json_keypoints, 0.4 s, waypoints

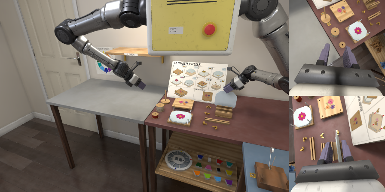R 404 -273 154, 13 70 -70, 97 -22 -5, 28. L 242 266 228, 45 -54 -71, -77 -64 0, 40. Base. Camera -744 14 633, 88 21 -43, 21 -98 -5
{"right": {"points": [388.9, -356.9, 238.3, 380.5, -267.3, 155.3, 427.6, -278.0, 153.1]}, "left": {"points": [188.0, 330.4, 312.9, 219.5, 246.5, 227.8, 265.3, 284.8, 227.9]}, "base": [0.0, 0.0, 0.000]}

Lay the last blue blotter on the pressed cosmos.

{"right": {"points": [388.1, -355.9, 227.3, 379.6, -266.4, 144.2, 426.8, -277.1, 142.0]}, "left": {"points": [187.7, 330.4, 312.8, 219.3, 246.5, 227.7, 265.1, 284.8, 227.8]}, "base": [0.0, 0.1, 0.000]}
